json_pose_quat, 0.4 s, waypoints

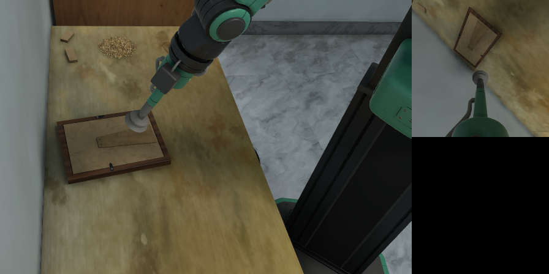R 358 -441 198, 19 -38 -91, -4 92 -39, 40. Camera 781 -117 732, -64 -28 -72, -53 84 14
{"arm": {"position": [0.358, -0.441, 0.198], "rotation": [0.088, -0.036, 0.976, -0.198], "gripper": 0.040}}

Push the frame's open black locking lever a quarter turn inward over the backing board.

{"arm": {"position": [0.293, -0.557, 0.139], "rotation": [0.064, -0.048, 0.947, -0.312]}}
